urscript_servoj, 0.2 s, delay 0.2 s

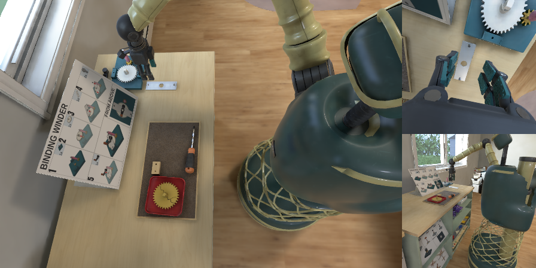R joints 152 33 13 107 -44 -56 26, 699 -349 857, 1 0 -100, -4 -100 0, 56. Torso joints 405. Base. Camera 395 269 1668, 8 -37 -93, -100 -2 -8
servoj([2.6607, 0.5694, 0.2295, 1.8695, -0.7603, -0.9829, 0.4615])
rq_move(127)
set_torso([0.405])
set_base([0.000, 0.000, 0.0000])

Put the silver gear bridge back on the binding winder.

servoj([2.6681, 0.5649, 0.1942, 1.9630, -0.7857, -0.9060, 0.5052])
set_base([0.000, 0.000, -0.0002])
